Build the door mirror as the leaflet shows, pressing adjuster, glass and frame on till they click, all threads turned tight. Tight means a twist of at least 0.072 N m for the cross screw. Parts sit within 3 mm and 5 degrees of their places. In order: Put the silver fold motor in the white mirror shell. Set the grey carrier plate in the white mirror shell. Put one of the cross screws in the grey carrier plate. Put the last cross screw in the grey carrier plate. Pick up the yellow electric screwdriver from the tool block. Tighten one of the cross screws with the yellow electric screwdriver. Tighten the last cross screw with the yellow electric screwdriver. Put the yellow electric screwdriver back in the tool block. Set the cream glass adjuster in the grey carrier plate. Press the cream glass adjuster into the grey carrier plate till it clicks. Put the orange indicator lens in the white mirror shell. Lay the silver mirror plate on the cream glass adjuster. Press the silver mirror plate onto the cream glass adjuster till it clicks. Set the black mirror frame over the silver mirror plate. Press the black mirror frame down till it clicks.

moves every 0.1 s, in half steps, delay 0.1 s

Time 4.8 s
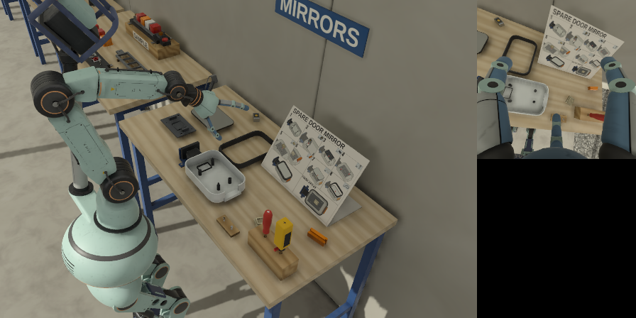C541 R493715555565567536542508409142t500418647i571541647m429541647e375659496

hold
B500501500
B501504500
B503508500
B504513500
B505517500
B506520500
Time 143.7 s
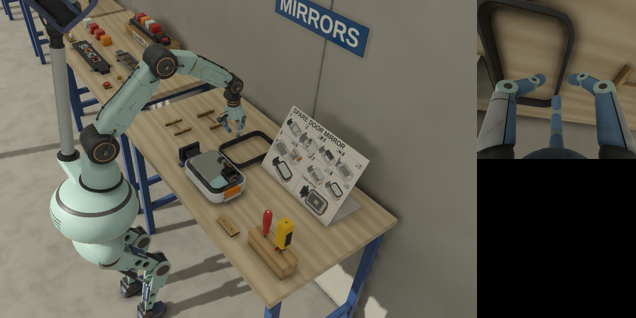C541 R503790634507600505466498594040t500472647i524514646m476514646e433683590

R512542532493460511500
R506536519497476508500
R501524508
R500510502
R500502500
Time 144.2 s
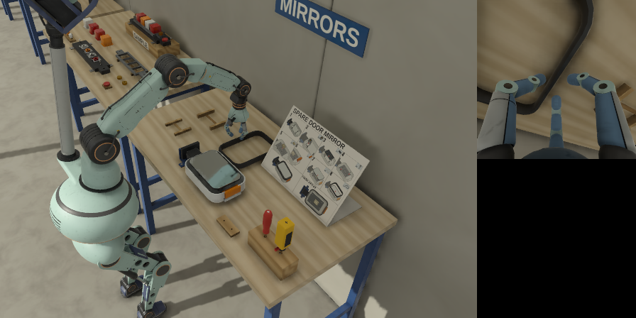C541 R505799640499600500443500582040t500472647i524514646m476514646e441696598

hold
hold
R500510500500498500500
R500518500
R500520500500498498500
R500518500
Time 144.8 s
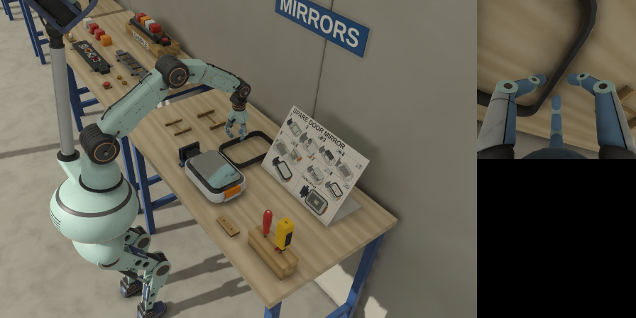C541 R505801640500600500442499582040t500472647i524514646m476514646e442697598

R500514500
R500510500
hold
hold
hold
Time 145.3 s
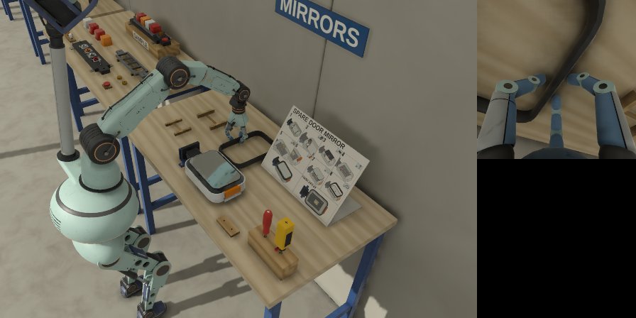C541 R505805640501600501442500581040t500472647i524514646m476514646e442698598

Rt500512500i490494500m510495500
hold
Rt500513500i490494500m510494500
Rt500506500i490495500m510494500
Rt500501500i495497500m504497500
Rt500500499i494496499m499500499
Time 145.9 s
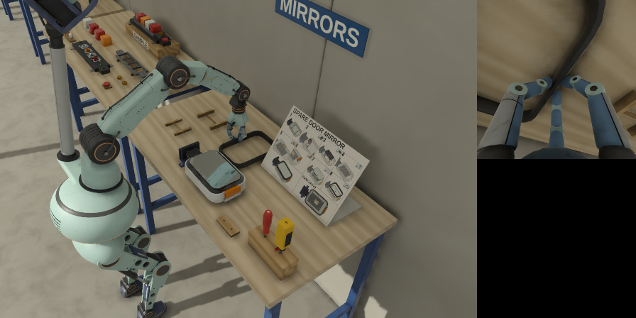C541 R505805640501600501442500581017t500484648i514509648m486509648e442698598

Rt500514493i487491491m514491491
Rt500526485i475484480m527484480
Rt500533478i466479467m535479469
Rt500532479i471479472m528480474
Ri473479473m525479475
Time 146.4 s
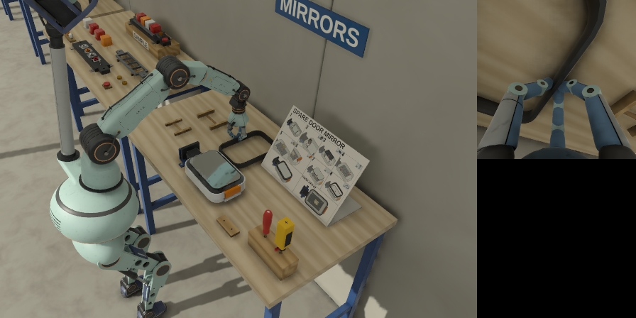C541 R505805640501600500442500581006t500486646i506508644m495508643e442698598

Ri474478474
Rt500530480
hold
Ri475477474m524478476
R500494500
R500482500
R500460500
R500438498
R493418491500502498500i472480473m527480474
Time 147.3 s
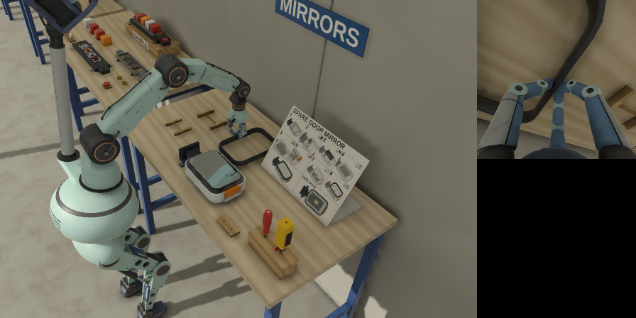C541 R505798640501600501442500581006t500486646i506507644m495507643e441696598

R482402480502506496500
R466400462505510493500
R449416439508516487500m527480473
R443438421510528485500
R446458413509538489500
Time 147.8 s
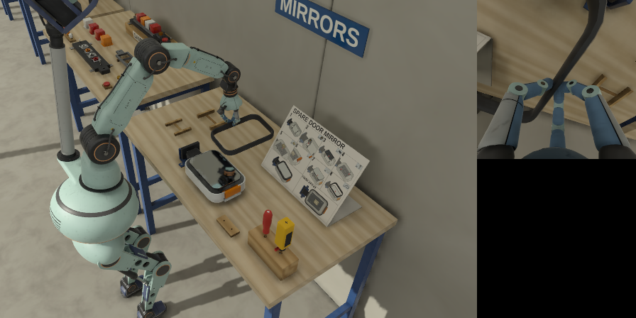C541 R496775630509599506451499587006t500486646i505508644m495508643e427677587

R460472415509546495500
R477484423506552501500
R490494430503554504500
R499500437503554506500
R505504444503554508500
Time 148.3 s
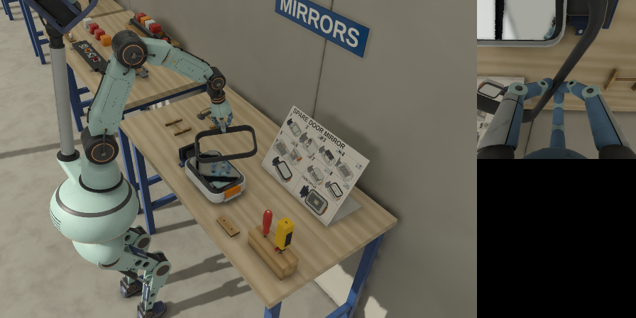C541 R489769608515599507495493600006t500486646i505508644m495508643e412664574

R510506447501554508500
R514510449501552510500
R518512452501552510500
R522512454499554510500
R521514456499552510500
